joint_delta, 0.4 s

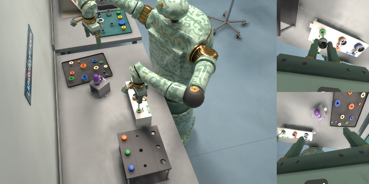R joints 136 43 -99 98 -107 128 -170, 463 -220 388, 0 0 -100, 0 -100 0, 110. L joints 112 37 -99 118 129 -101 -82, 417 131 198, -1 0 -100, -23 -97 0, 26. Torso joints 284. Base. Camera 920 810 1254, -38 -52 -76, -80 59 0

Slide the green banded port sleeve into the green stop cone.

L492501498501490503499491
